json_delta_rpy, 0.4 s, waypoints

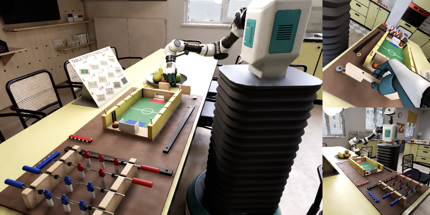R 353 -324 836, -19 7 -98, 34 94 0, 7, tips 15 37 125, 24 59 126, 6 58 126, -10 40 61, -21 40 55. Base. Camera 484 896 1286, -4 -89 -45, -100 4 0

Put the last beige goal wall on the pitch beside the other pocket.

{"arm": {"position": {"x": -0.1, "y": -0.1, "z": 7.5}, "rotation": {"roll": 0.0, "pitch": -0.1, "yaw": 0.0}, "grip": 0.00, "thumb": {"thumb_x": 0.6, "thumb_y": 13.3, "thumb_z": -4.1}, "index": {"index_x": -1.1, "index_y": -5.9, "index_z": -1.8}, "middle": {"middle_x": -0.5, "middle_y": -7.3, "middle_z": -3.2}, "ring": {"ring_x": 0.0, "ring_y": 1.0, "ring_z": -3.5}, "little": {"little_x": -0.2, "little_y": 1.4, "little_z": -3.3}}}
